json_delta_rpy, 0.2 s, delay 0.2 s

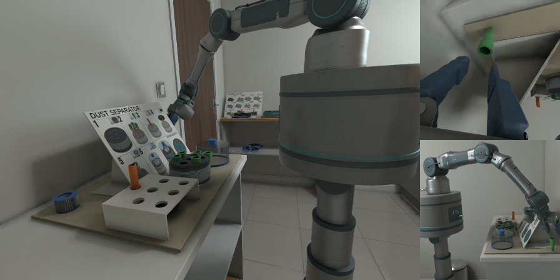R 746 63 987, 11 63 -77, -98 17 1, 41. Base. Camera -93 702 1177, 63 -74 -23, -77 -64 -6

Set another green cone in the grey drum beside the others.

{"arm": {"position": {"x": 1.7, "y": -0.3, "z": -10.4}, "rotation": {"roll": -0.1, "pitch": -0.4, "yaw": 0.1}}}
